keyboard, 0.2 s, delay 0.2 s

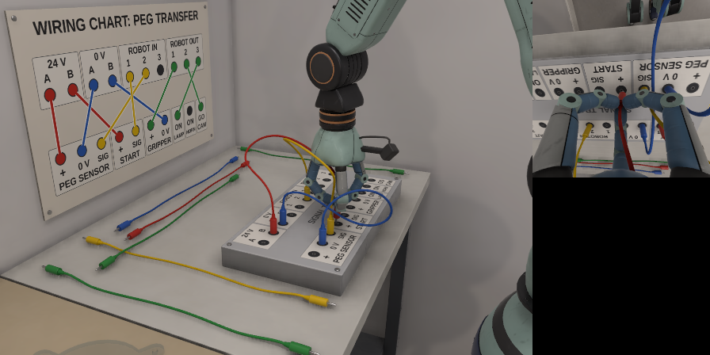R 124 360 796, 5 100 5, -86 7 -50, 7, tips 0 -12 132, 10 5 132, -10 5 131. Base. Camera 436, 0 36 93, 100 1 0

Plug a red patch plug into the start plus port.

> f2 i1 x7
